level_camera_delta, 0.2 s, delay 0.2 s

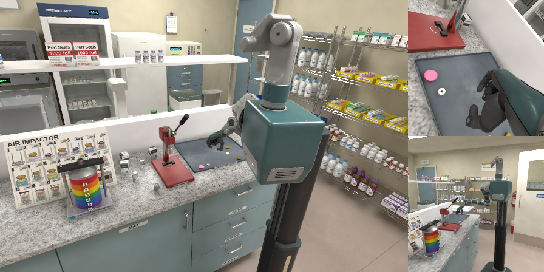R 98 705 1233, 0 100 -1, -88 0 47, 17, tips 17 25 106, 17 69 108, 6 44 74, -10 40 66, -21 39 59. Base. Camera 789, 2 45 89, 100 -5 0

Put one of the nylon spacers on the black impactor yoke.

R575527574501521499499t500500499i500500500m500500501r500500500l501500500 B500500500
